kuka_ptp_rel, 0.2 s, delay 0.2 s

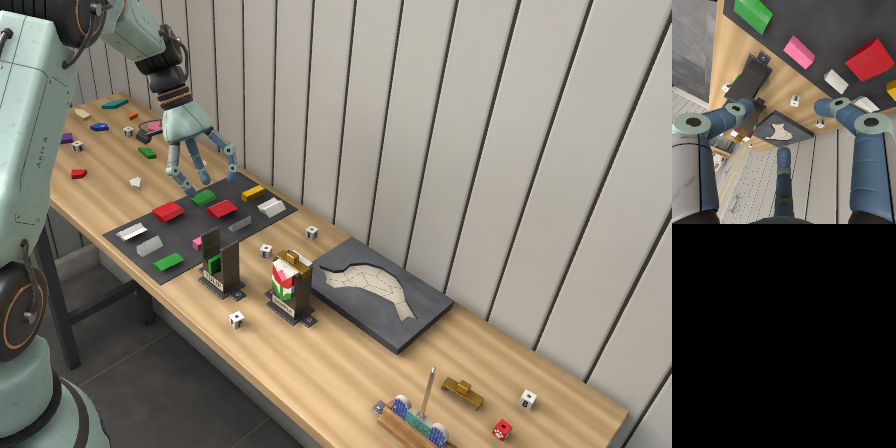R joints -33 27 94 -31 71 42, 439 158 152, 3 -49 -87, 99 10 -2, 73, tips 0 -44 146, 39 22 146, -39 22 147. Torso joints 275. Base. Camera -158 -640 820, 62 50 -61, 67 -74 8

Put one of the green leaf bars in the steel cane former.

PTP_REL {A1 -1.26, A2 7.04, A3 -10.48, A4 0.83, A5 4.14, A6 7.78}
GRIP(73.0)
